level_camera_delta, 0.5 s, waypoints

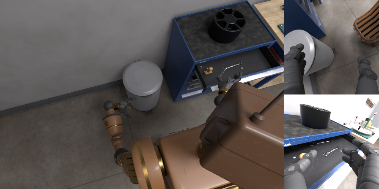R 556 948 504, 47 18 86, 86 -31 -41, 63, tips 0 -46 145, 23 58 147, 0 35 147, -23 34 147. L -122 1203 356, 59 79 17, -16 32 -93, 126, tips 0 75 145, 23 -74 147, 0 -74 147, -23 -74 147. Camera 1975, -3 93 36, 100 3 0

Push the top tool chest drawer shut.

R505531396494479465484t500508500i500500500m500491500r500491500 L500500500500500500500t500501500i500500501m500500500r500500500
